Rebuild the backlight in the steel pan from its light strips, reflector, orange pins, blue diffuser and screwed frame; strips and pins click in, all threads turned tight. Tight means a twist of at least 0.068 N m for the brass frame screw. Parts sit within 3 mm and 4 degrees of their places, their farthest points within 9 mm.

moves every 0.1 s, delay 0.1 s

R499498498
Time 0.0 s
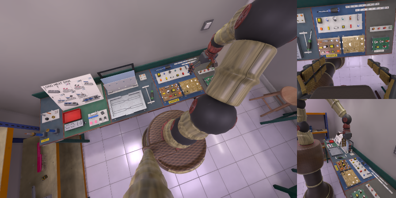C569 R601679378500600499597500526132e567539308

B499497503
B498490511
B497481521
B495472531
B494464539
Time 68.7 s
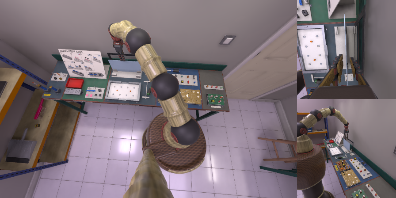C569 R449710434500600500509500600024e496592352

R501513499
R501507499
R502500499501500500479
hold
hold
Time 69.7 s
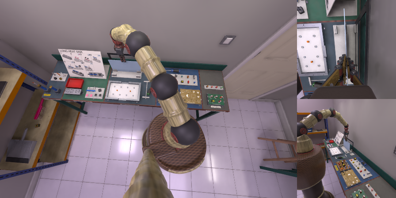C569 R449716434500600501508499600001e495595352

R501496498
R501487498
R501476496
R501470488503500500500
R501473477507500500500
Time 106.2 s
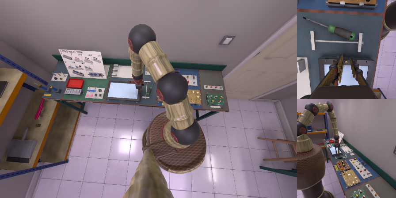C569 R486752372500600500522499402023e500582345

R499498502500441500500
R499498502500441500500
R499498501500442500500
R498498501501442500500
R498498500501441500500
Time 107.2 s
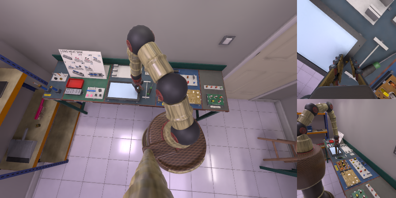C569 R483752372500600501566499575023e499582344

R500498496500441500500
R501499496500442500500
R501499496500442500500
R502498496501441500500
R503498496501441500500
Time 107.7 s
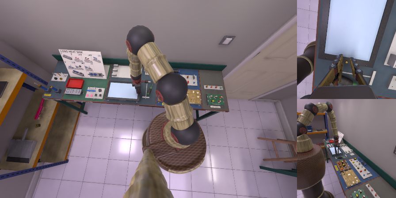C569 R483752371500600501464499593023e499582343

R503499496500442500500
R504498497500442500500
R504498498500441500500
R504498499500441500500
R504499499500446500500
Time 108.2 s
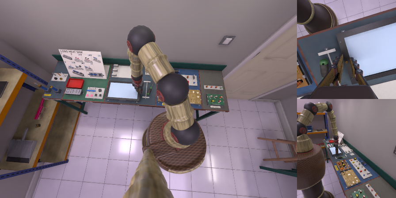C569 R484752370499600500401500510023e500582343

R504499499500466500500
R502498500500487500500
R501498500
hold
hold
hold
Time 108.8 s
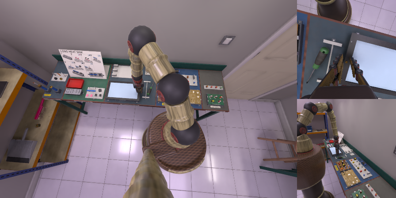C569 R485752370500600499402500479023e500582343

R502498499
hold
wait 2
R501500499
R501502499
R501502499
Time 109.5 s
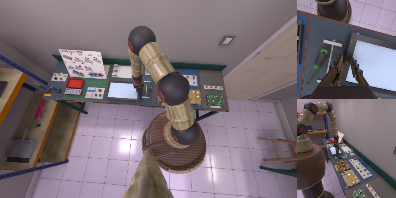C569 R485752370500600499402500480023e500582343

R501498499
hold
hold
hold
hold
hold
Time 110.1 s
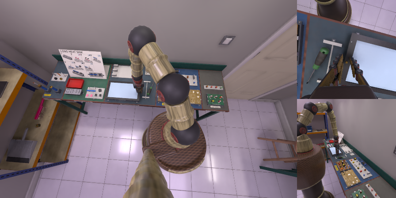C569 R485752370500600499402500480023e500582343

R502498499500501500477
hold
hold
R501499500
hold
R501498500500504500500
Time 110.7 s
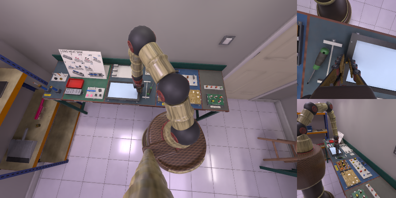C569 R485752370500600499402500480008e500582343

R500498499500524500500
R498498499500546501500
R498498500501556501500
R498498500500558500500
R498498501500558500500
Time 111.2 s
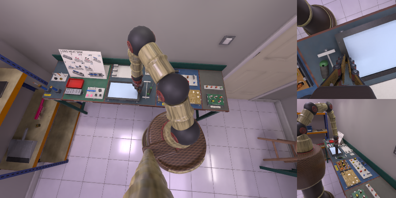C569 R484752370499600500417499555007e500582343

R499498502500558500500
R500498502500559501500
R501498502500559501500
R502498502500559500500
R502498502500559500500
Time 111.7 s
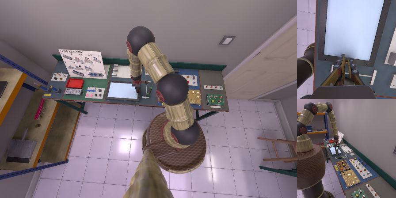C569 R483752372500600501511499599007e499583343

R503498502500559500500
R504498502500558500500
R505498501500558500500
R505498500500559500500
R505498499500559500500
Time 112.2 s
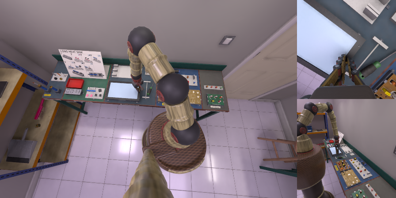C569 R484752373500600501593499536007e500583343

R505498499500559500500
R505498498500559500500
R505498497500558501500
R504499496499558501500
R504499496499559500500
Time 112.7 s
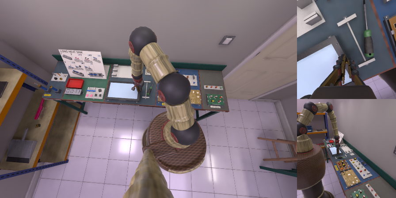C569 R486752373500600500574500433007e501583343

R503499495499559500500
R502499495500558500500
R501499495500558500500
R501499495499559501516
R500499495499559501500
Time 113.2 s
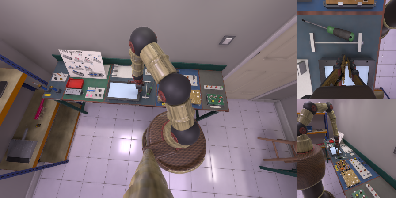C569 R486752371500600500474500403007e502583343

R499498496500550500500
R500497498500510500500
R501497501500466500500
R502497503500445500500
R502498504500442500500
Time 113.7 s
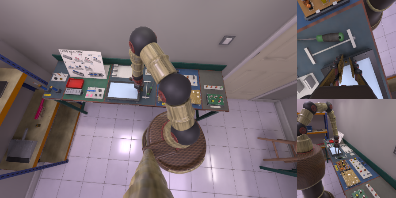C569 R486752371500600500479500402023e502582343

R501498503500442500500
R500498502500441500500
R499498502500441500500
R499499502500441500500
R498498502500441500500
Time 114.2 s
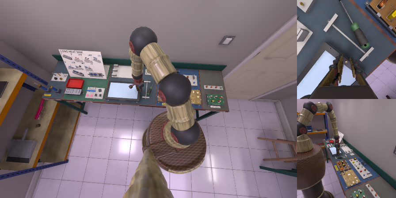C569 R486752373501600500577499437023e501583343

R498498501500442500500
R498498500500442500500
R498499499500441500500
R498498498500441500500
R498498498500442500500
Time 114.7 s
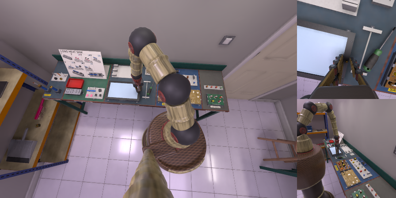C569 R484752373501600500592499540023e501583342

R499498497501442500500
R499498497501442500500
R500498496500441500500
R500499496500441500500
R501499496500442500500
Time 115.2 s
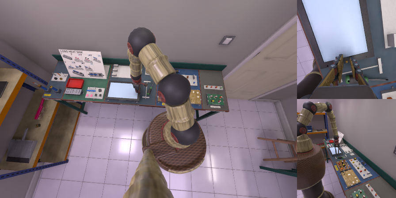C569 R483752371500600501506499600023e500583342

R502498496500442500500
R503498496500441500500
R504499496500441500500
R504499497500442500500
R504498498501442500500
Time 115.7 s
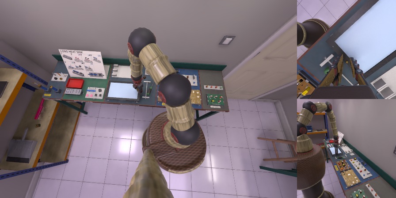C569 R484752370500600500414500552023e500583341

R504498499501441500500
R504498500500445500500
R503498500500466500500
R502498499500488500500
hold
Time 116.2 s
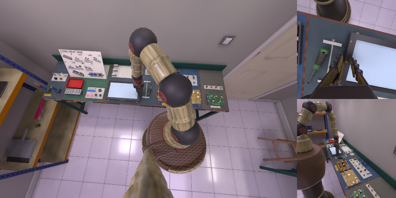C569 R485752370500600500402500480023e501582341

hold
R501499499
R501500500
R501501500
hold
R501498499
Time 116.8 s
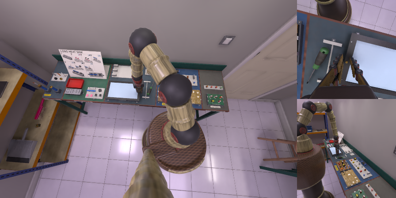C569 R485752370500600500402500480023e501583342

hold
hold
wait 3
R502498499500501500477
hold
hold
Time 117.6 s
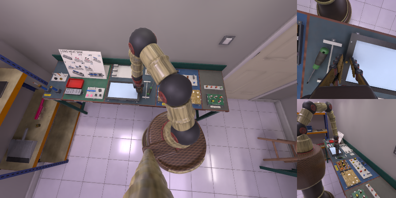C569 R485752370500600500402500481023e501582341

hold
hold
R500499499500504501500
R500499500500524501500
R499499500500545500500
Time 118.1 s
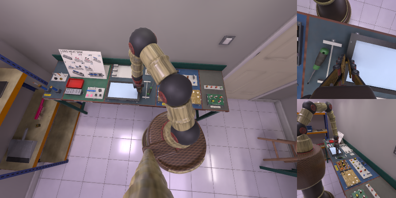C569 R485752370499600500401499488007e501583341

R498499500500556500500
R498499501500558500500
R499499502500558501500
R499499502500559501500
R500499502500559500500
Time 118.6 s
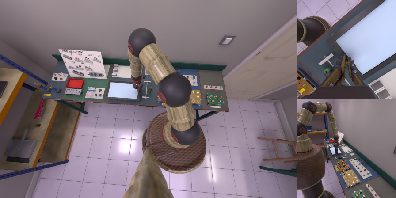C569 R483752371499600500439499579007e501583342

R501499503500559500500
R502499502500559500500
R502499502500558500500
R503499502500558500500
R504499502500559500500
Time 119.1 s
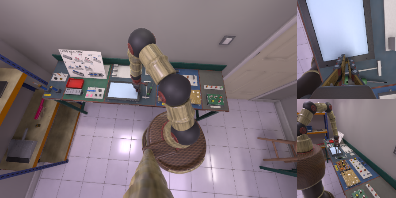C569 R483752372500600501542500591007e500583342

R504499501500559500500
R505499500500558500500
R505499499500558500500
R505499499500559500500
R505499498500559500500
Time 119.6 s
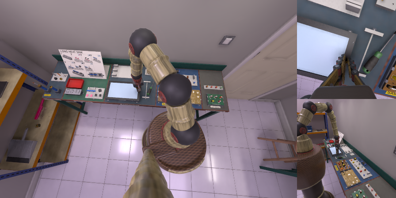C569 R484752373500600501600500504007e501584342

R505499497500558500500
R504499497499558500500
R503499496499559500500
R503499496500559500500
R502499495500558500500
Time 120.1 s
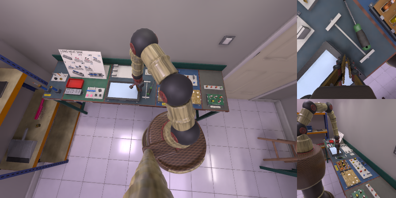C569 R486752372501600499549499413007e502583342

R501499495500558500500
R500499495500559501515
R499499496500559501500
R499499497499550500500
R500498499499509500500
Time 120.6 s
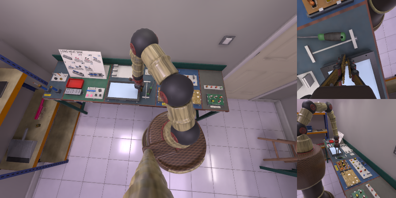C569 R486752371500600500446500416007e502583341

R501497501500466500500
R502497503500446500500
R502497503500442500500
R501498503500441500500
R500498503500441500500
